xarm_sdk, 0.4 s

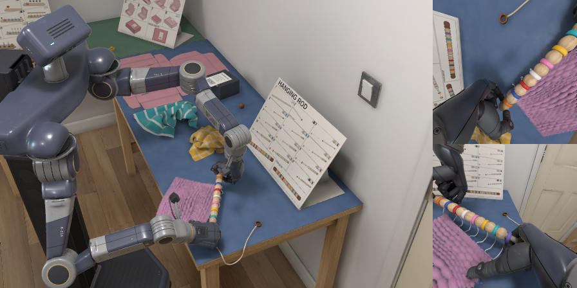R 479 -120 786, 2 50 -87, 99 12 9, 30, tips 60 -13 115, 20 32 87, 5 33 87, -11 37 59, -15 24 69. L 480 94 850, -71 31 -64, -68 -4 73, 9, tips 18 -30 106, 18 -63 108, 6 -45 65, -10 -43 57, -21 -41 52. Base. Camera 642 -1079 1953, -11 77 -63, 99 12 -2
right.set_servo_cartesian([479.4, -120.5, 786.3, 174.1, -29.3, 100.0])
right.set_gripper_position(269)
right.move_thumb(59.8, -13.0, 115.2)
right.move_index(19.9, 31.7, 87.4)
right.move_middle(5.2, 33.1, 87.0)
right.move_ring(-10.6, 37.1, 58.9)
right.move_little(-15.0, 23.9, 69.1)
left.set_servo_cartesian([480.4, 93.6, 850.1, 130.9, 13.8, -102.3])
left.set_gripper_position(79)
left.move_thumb(17.6, -29.8, 106.5)
left.move_index(18.0, -62.9, 108.4)
left.move_middle(6.3, -44.5, 64.9)
left.move_ring(-10.0, -42.7, 57.1)
left.move_little(-21.5, -41.1, 52.3)
base.move(0.0, 0.0, 0.0)

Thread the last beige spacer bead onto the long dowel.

right.set_servo_cartesian([479.4, -120.5, 786.4, 174.1, -29.3, 99.9])
right.set_gripper_position(273)
right.move_thumb(59.6, -13.1, 115.9)
right.move_index(20.0, 31.7, 89.9)
right.move_middle(5.2, 33.1, 87.7)
right.move_ring(-10.6, 39.2, 57.4)
right.move_little(-12.5, 24.2, 68.0)
left.set_servo_cartesian([479.6, 83.2, 848.8, 130.9, 13.8, -102.3])
left.set_gripper_position(0)
left.move_thumb(17.5, -32.9, 104.9)
left.move_index(18.9, -57.2, 105.8)
left.move_middle(6.3, -44.0, 65.3)
left.move_ring(-10.1, -42.9, 56.9)
left.move_little(-20.9, -40.3, 52.9)
base.move(0.2, 0.1, 0.0)
